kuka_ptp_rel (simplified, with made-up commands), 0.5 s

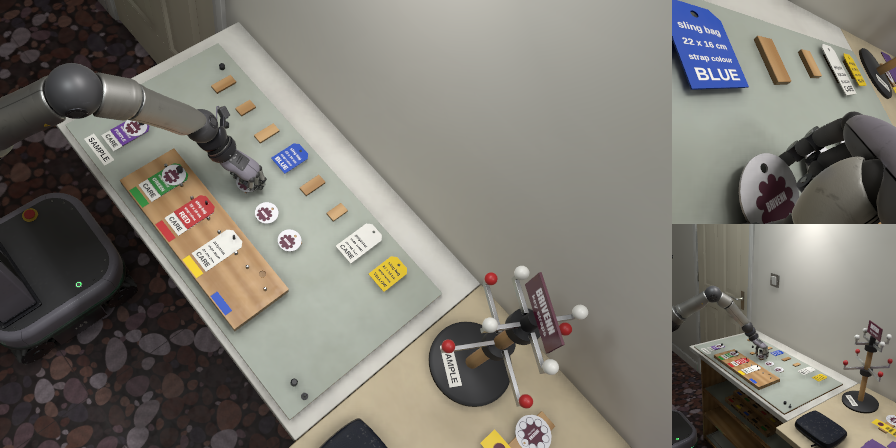R joints 136 27 -11 93 93 31 -70, 515 -432 31, 1 -2 -100, 44 -90 2, 34, tips 12 7 104, 12 70 105, 6 37 60, -8 34 53. Torso joints 706. Base. Camera 118 -1003 1314, 35 26 -90, 76 -63 11

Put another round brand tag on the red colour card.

PTP_REL {A1 15.00, A2 -1.73, A3 -6.92, A4 12.84, A5 -0.71, A6 0.10, A7 -1.14}
GRIP(30.8)
